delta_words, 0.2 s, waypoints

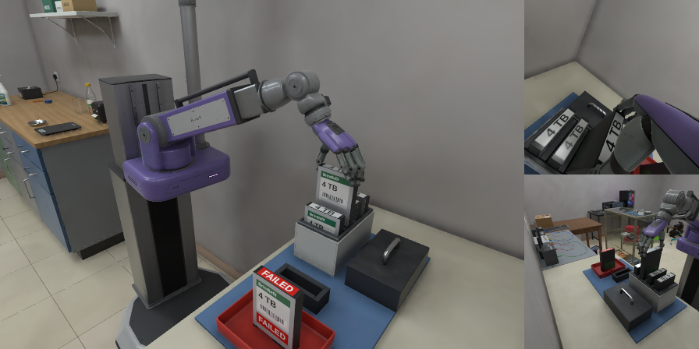R 192 325 710, 2 100 4, 74 1 -67, 93, tips 15 -7 123, 21 106 117, 4 104 122, -13 99 119, -28 97 101. Camera 1431, 0 42 91, 100 -1 0

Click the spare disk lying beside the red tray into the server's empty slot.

R left 1 down 20 tipaway 0 close 12t502549495i499481504m501475501l500500500
